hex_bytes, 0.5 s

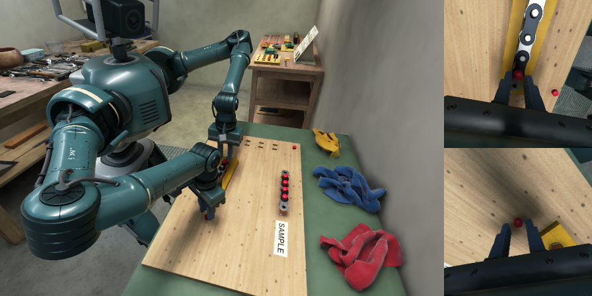R -39 549 426, 0 100 0, -64 0 76, 27. L 16 505 635, 0 100 0, -94 0 34, 22. Base. Camera 1444, 1 59 81, 100 -1 0

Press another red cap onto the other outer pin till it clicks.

800800800800800800C1380A7FE89D800800800CCC800800800
